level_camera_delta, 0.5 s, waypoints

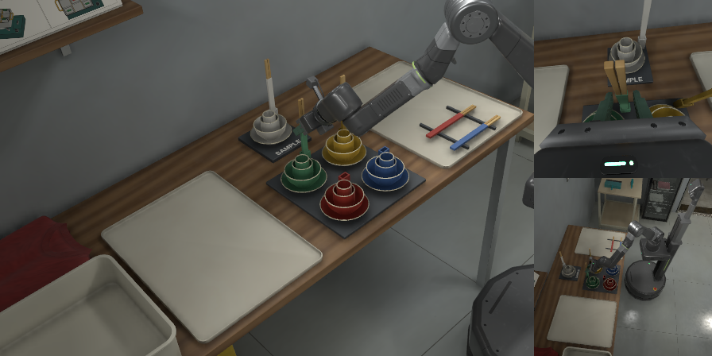R -4 1010 1442, -45 70 55, 77 0 63, 36. Base. Camera 1155, -7 63 77, 99 11 0

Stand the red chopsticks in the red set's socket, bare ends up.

R513487485500500500500 B500500500
